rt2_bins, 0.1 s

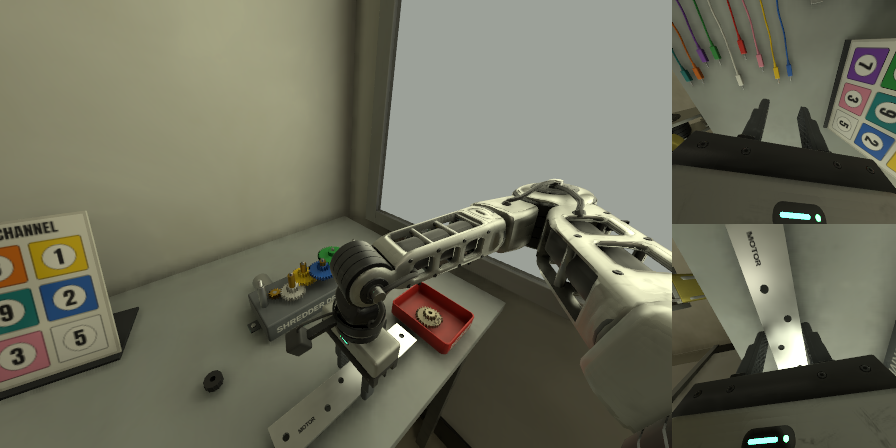R 295 -158 29, -1 0 -100, 98 20 -1, 47. L 382 366 182, 0 1 -100, 98 -21 0, 40. Base. Camera 122 -40 413, 79 -39 -47, -44 -90 0

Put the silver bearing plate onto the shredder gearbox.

0 137 127 141 128 128 128 169 128 128 128 128 128 128 161 128 128 128
